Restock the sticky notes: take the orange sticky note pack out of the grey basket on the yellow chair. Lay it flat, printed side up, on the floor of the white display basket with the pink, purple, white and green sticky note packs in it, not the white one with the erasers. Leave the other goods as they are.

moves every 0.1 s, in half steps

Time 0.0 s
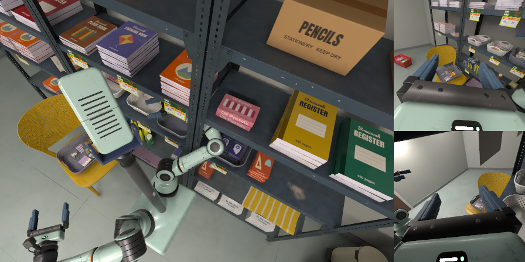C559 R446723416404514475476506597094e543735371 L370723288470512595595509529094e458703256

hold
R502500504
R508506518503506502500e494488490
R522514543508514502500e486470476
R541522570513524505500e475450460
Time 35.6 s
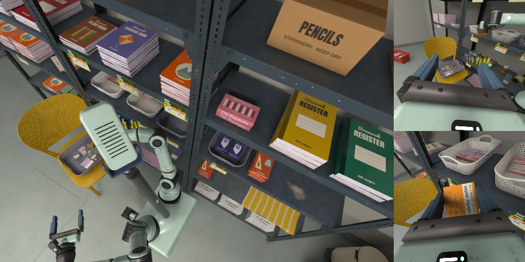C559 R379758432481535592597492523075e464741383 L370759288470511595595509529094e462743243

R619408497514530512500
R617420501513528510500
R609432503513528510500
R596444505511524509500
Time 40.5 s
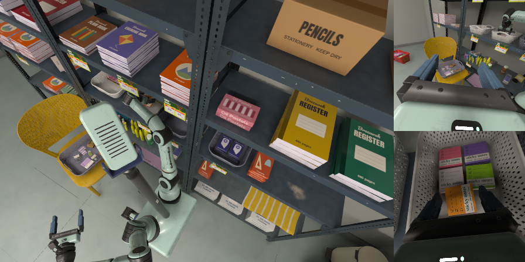C559 R435771479529569566591500459088e470743388 L370759288470512595595509529094e462743243

R500536512487498506500
R501524505
hold
hold
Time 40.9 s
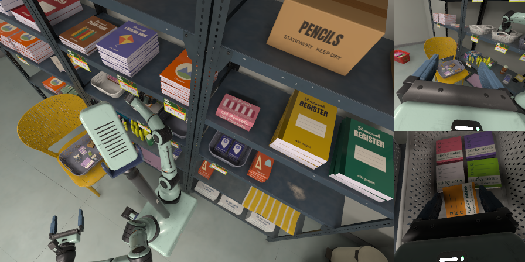C559 R435777481526574562592500461088e469743389 L370759288470512595595509529094e462743243

R500502500500500500460
R500500500500500500460
R500500500500500500460
R500500500500500500490
R498498499500500500490
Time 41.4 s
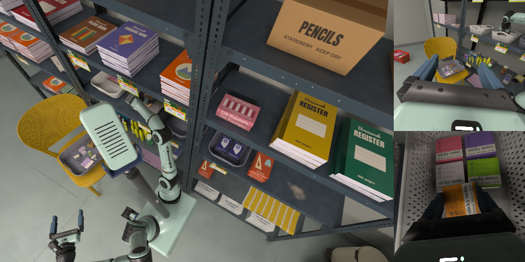C559 R435777481526574562592500461075e469743389 L370759288470511595595509529094e462743243

R498494496497500501490
R498490492494502503500
R497490482487508506500
R496496475483514509500
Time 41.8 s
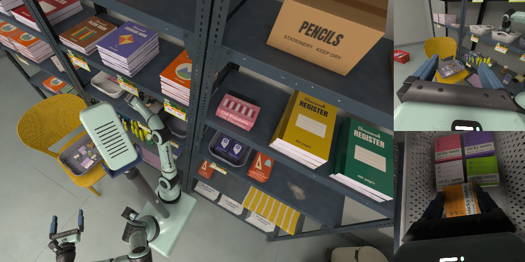C559 R435776479526576559591500459075e469744390 L370759288470511595595509529094e462743243

R494504474483514509500
R496512479484510507500
R498518487488506505500
R499520495491504504500
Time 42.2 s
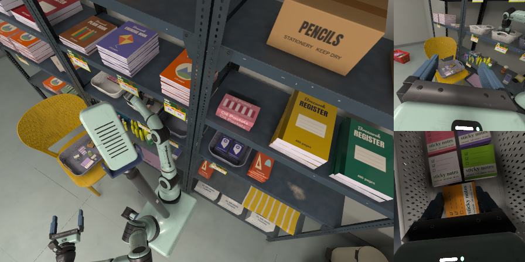C559 R434778476526583550589500454075e467745391 L370759288470511595595509529094e462743243

R501514498
hold
hold
hold
R500500500500500500519
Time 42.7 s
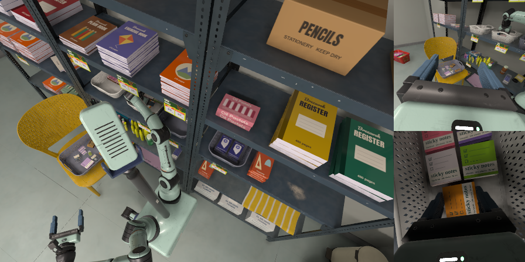C559 R434779476526584548588500453075e466745391 L370759288470511595595509529094e462743243

hold
hold
hold
R500498500501498498500
R501486503507496495500
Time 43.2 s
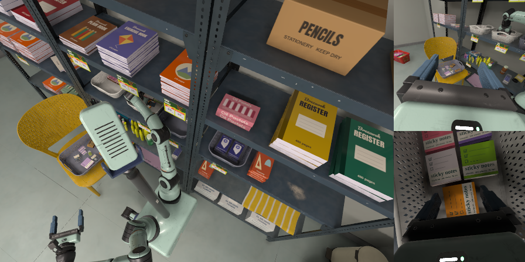C559 R434779476526584548588500453094e466745391 L370759288470511595595509529094e462743243

R501472505517494491500
R502454508529492487500
R500442507537490484500
R496430500542486480500
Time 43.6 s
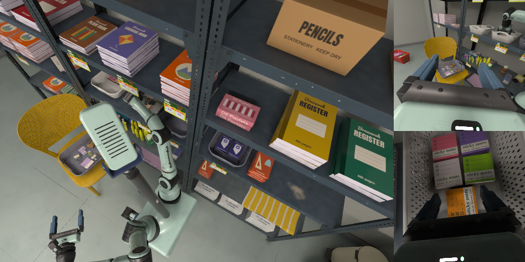C559 R434773477529575559590500456094e469743389 L370759288470512595595509529094e462743243

R489422487543484481500
R477420468545482482500
R467424449544480484500
R455442426544478484500
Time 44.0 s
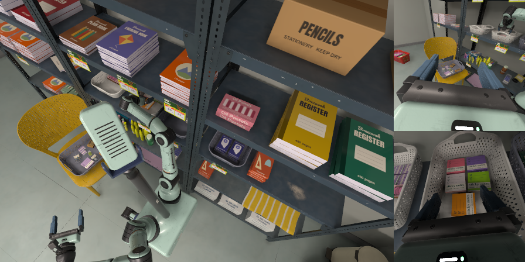C559 R432761473529556578594500465094e475740384 L370759288470512595595509529094e462743243

R445458408543476486500
R436468391537474489500
R430470381529474494500
R430470374518476497500
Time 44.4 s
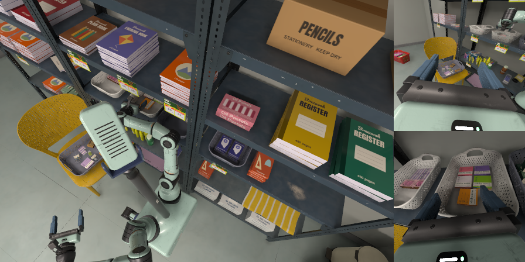C559 R422755457520536591598500479094e482738380 L370759288470512595595509529094e462743243

R431474375510478499500
R440478392505482499500
R452484415503486499500
R470490448
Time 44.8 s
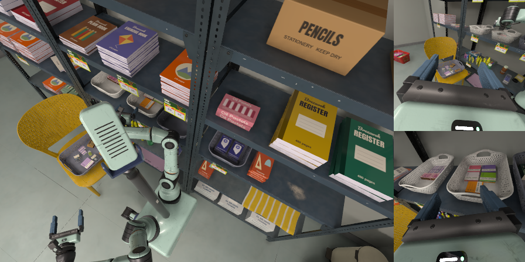C559 R412751438510531595599500490094e481738379 L370759288470512595595509529094e462743243

R484496472
hold
hold
hold
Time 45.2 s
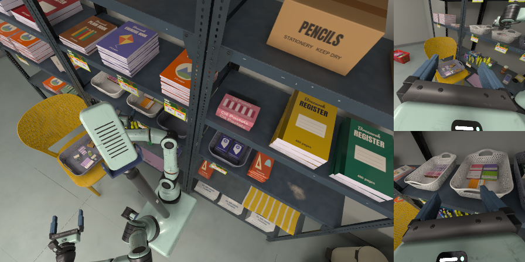C559 R410750435508531595600500491094e480738379 L370759288470512595595509529094e462743243

hold
hold
hold
hold
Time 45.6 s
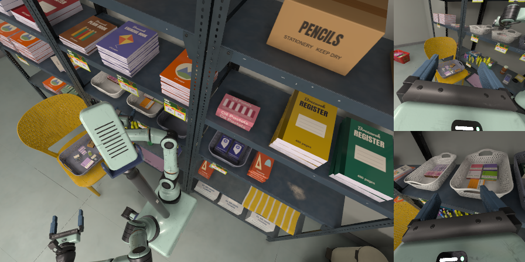C559 R410750435508531595600500491094e480738379 L370759288470511595595509529094e462743243

hold
hold
hold
hold
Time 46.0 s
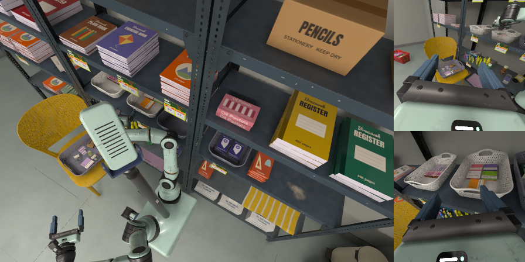C559 R410750435508531595600500491094e480738379 L370759288470511595595509529094e462743243

done
